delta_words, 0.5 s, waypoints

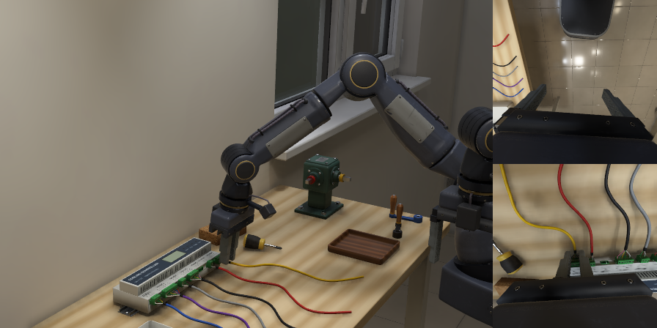R -25 709 1496, -10 99 6, -52 0 -86, 15. L 374 524 1092, 0 100 0, 79 0 -61, 110. Camera 1555, 1 31 95, 100 -2 0

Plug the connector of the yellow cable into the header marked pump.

R left 5 away 3 tipaway 0 L right 0 tipaway 0
